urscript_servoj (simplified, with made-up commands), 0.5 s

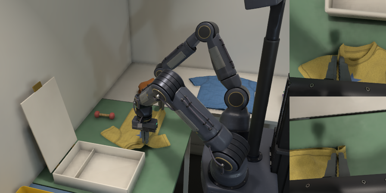R joints 4 31 -8 103 -22 45 -85, 455 -294 50, 0 0 -100, -100 0 0, 4. L joints -19 48 10 96 -33 51 -39, 454 9 50, 1 -1 -100, 100 0 1, 4. Torso joints 474. Base. Camera 67 1131 984, 28 -82 -50, -95 -30 -3
right: servoj([0.0757, 0.5339, -0.1322, 1.7934, -0.3920, 0.7894, -1.4873])
right: rq_move(246)
left: servoj([-0.3352, 0.8300, 0.1819, 1.6714, -0.5800, 0.8923, -0.6830])
left: rq_move(246)
set_torso([0.474])
set_base([0.000, 0.000, 0.0000])

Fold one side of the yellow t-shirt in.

right: servoj([0.0478, 0.4093, -0.1149, 1.7946, -0.3785, 0.9226, -1.4978])
right: rq_move(241)
left: servoj([-0.3544, 0.7203, 0.2207, 1.6742, -0.5300, 1.0064, -0.6995])
left: rq_move(243)
